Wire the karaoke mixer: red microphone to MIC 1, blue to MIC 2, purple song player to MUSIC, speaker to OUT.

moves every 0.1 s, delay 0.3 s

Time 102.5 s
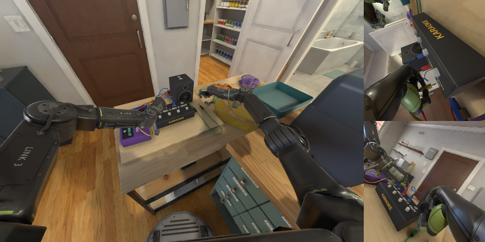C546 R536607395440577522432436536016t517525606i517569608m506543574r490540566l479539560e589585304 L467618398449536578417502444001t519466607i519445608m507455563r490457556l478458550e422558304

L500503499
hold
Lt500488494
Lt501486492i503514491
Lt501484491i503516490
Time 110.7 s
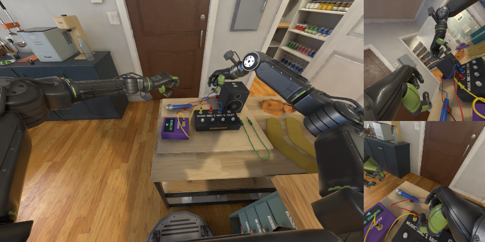C546 R543585388455589490479500598015t517525606i517568608m506543574r490540566l479539560e605558302 L497586387548579538433561458014t517473606i517432608m507456574r490460566l479461560e417541300

R541520487499516499500
R542521486499518499500
R540520487499518499500
R538520488499518499500
R537521488499518499500
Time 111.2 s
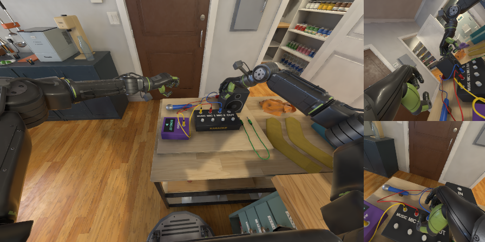C546 R559593384455589499501501600015t517525606i517568608m506543574r490540566l479539560e615561293 L497586387548579538433561458014t517473606i517432608m507456574r490460566l479461560e417541300

R535519489500518499500e514501480
R533518489500518499500e511498484
R531518490499517499500
R529518491499517499500
R527517492499518499500
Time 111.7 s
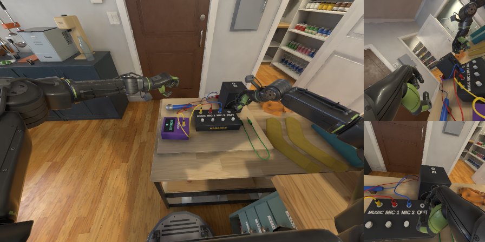C546 R580605378458590514535502594015t517525606i517568608m506543574r490540566l479539560e625563280 L497587388548579538433561458014t517473606i517432608m507456574r490460566l479461560e417541301

R526515493499518499500
R524515493499518498500
R522515494500518498500
R520515494500518499500
R519514495499518499500
